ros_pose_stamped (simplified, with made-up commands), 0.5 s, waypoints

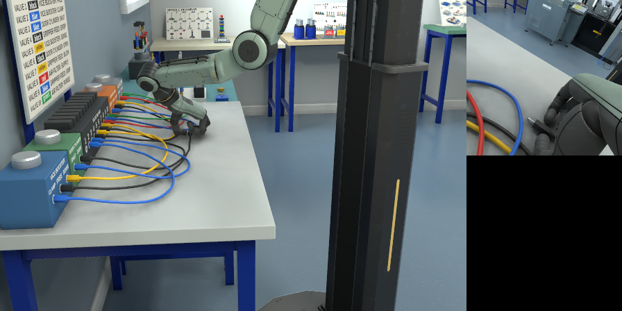R 311 -392 851, -2 -26 -96, -100 5 0, 10, tips 22 36 129, 23 77 131, 8 53 89, -14 48 80. Base. Camera 667 1139 1357, -29 -89 -35, -95 32 -1
pose: {position: {x: 0.3114, y: -0.3920, z: 0.8509}, orientation: {x: 0.683, y: -0.718, z: 0.091, w: 0.098}}
gripper: {position: 0.0103}
thumb: {thumb_x: 0.0224, thumb_y: 0.0355, thumb_z: 0.1285}
index: {index_x: 0.0233, index_y: 0.0772, index_z: 0.1306}
middle: {middle_x: 0.0083, middle_y: 0.0526, middle_z: 0.0894}
ring: {ring_x: -0.0135, ring_y: 0.0482, ring_z: 0.0800}
base: {forward: 0.0000, left: 0.0000, turn_left: 0.000}

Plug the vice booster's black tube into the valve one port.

pose: {position: {x: 0.3117, y: -0.3914, z: 0.8494}, orientation: {x: 0.683, y: -0.718, z: 0.091, w: 0.097}}
gripper: {position: 0.0029}
thumb: {thumb_x: 0.0225, thumb_y: 0.0405, thumb_z: 0.1285}
index: {index_x: 0.0243, index_y: 0.0722, index_z: 0.1306}
middle: {middle_x: 0.0083, middle_y: 0.0526, middle_z: 0.0895}
ring: {ring_x: -0.0135, ring_y: 0.0482, ring_z: 0.0801}
base: {forward: 0.0002, left: 0.0000, turn_left: 0.000}
